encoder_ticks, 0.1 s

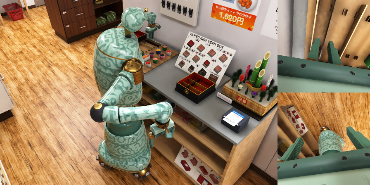R joints 105 134 -93 128 -130 114 -154, 165 -548 159, 1 0 -100, -94 -34 -1, 110. L joints 91 82 -103 53 127 -87 -61, 372 712 70, 0 0 -100, -83 -56 0, 21. Torso joints 294. Base. Camera -38 -1273 1112, 10 76 -65, 99 -16 -4
3247,3577,988,3500,567,3345,294,110,3086,2977,880,2647,3494,1057,1351,21,294,0,0,2048

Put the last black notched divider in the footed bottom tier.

3247,3578,988,3500,567,3345,294,110,3028,2958,870,2640,3505,1131,1322,21,294,0,0,2048
